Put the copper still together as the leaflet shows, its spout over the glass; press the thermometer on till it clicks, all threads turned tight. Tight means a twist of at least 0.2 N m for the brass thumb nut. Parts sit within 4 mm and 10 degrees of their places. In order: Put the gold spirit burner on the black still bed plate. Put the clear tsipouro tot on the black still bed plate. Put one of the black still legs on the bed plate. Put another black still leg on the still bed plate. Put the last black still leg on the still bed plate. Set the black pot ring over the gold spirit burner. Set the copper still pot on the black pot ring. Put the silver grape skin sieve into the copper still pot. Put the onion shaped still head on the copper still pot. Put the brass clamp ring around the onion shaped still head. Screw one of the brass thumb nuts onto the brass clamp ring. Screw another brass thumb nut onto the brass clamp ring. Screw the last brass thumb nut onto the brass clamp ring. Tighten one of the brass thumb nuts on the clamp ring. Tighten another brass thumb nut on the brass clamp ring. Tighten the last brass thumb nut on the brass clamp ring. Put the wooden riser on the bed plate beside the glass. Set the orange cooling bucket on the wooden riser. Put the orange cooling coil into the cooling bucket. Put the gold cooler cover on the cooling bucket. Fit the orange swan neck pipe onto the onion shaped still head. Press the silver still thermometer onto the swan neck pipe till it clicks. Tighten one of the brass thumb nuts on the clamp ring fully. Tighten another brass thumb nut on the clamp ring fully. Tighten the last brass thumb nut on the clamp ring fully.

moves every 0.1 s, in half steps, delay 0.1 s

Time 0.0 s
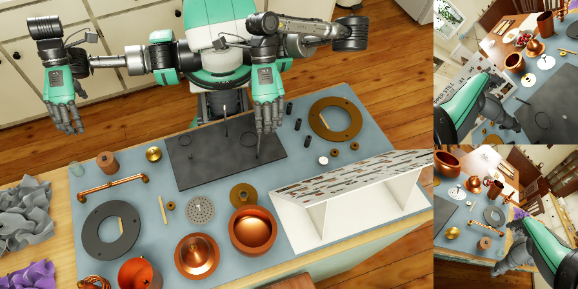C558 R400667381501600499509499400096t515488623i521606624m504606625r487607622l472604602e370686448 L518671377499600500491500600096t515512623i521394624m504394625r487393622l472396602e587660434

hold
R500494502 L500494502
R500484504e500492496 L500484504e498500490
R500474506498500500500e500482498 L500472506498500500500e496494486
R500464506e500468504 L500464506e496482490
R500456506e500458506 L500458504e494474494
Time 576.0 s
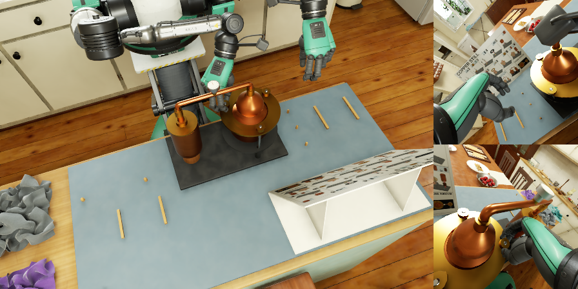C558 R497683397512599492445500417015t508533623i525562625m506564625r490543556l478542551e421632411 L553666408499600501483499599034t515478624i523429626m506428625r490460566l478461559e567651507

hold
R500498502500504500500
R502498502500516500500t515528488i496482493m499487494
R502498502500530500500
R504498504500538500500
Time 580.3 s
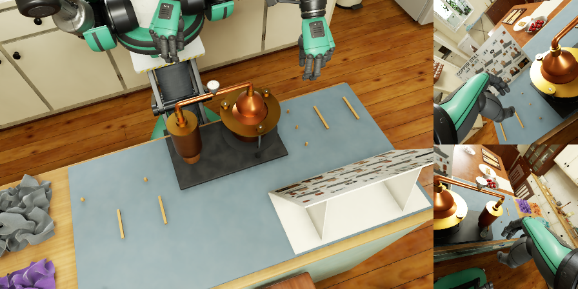C558 R464655423502600500472500404037t515521624i524573626m506573626r490541566l479539559e389606423 L552665408499600501483499599034t515478624i523429626m506428625r490460566l478461559e567651507

hold
hold
hold
hold
hold
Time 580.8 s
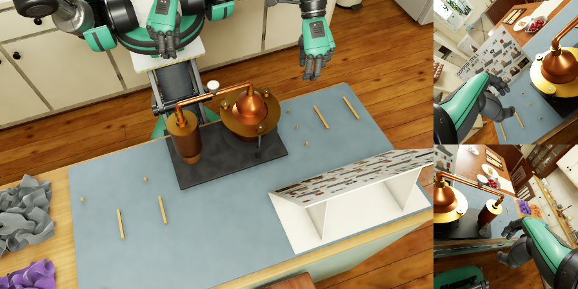C558 R463654425500600500475500403037t515521624i524573626m506573626r490541566l479539559e388606423 L553666408499600501483499599034t515478624i523429626m506428625r490460566l478461559e567651507

hold
hold
hold
hold
hold
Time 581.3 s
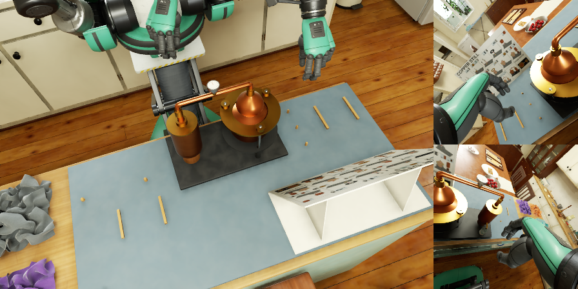C558 R463654425500600500475500403037t515521624i524573626m506573626r490541566l479539559e388606423 L552666408499600501483499599034t515478624i523429626m506428625r490460566l478461559e567651507

hold
hold
hold
hold
hold
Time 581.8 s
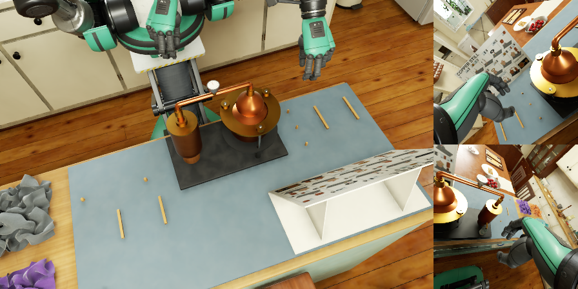C558 R463654425500600500475500403037t515521624i524573626m506573626r490541566l479539559e388606423 L552665408499600501483499599034t515478624i523429626m506428625r490460566l478461559e567651507

done
